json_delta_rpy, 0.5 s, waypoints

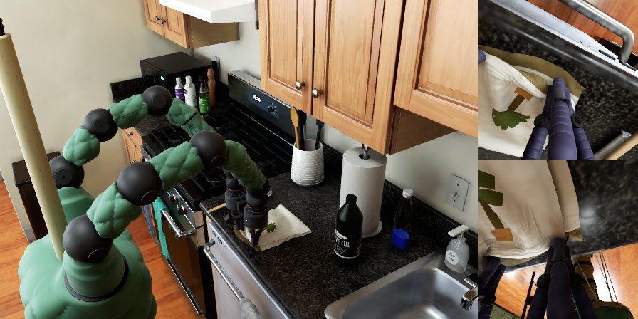R 566 -46 23, -5 8 -100, 19 -98 -9, 2. L 563 62 23, -2 -7 -100, -80 60 -3, 4. Camera -7 -1103 1027, 39 78 -49, 88 -48 -5

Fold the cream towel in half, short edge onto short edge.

{"right": {"position": {"x": 4.4, "y": -0.2, "z": 10.0}, "rotation": {"roll": 0.5, "pitch": 11.8, "yaw": 0.4}, "grip": 0.00}, "left": {"position": {"x": 5.4, "y": 1.5, "z": 10.0}, "rotation": {"roll": -0.4, "pitch": 12.4, "yaw": -0.6}, "grip": 0.00}}
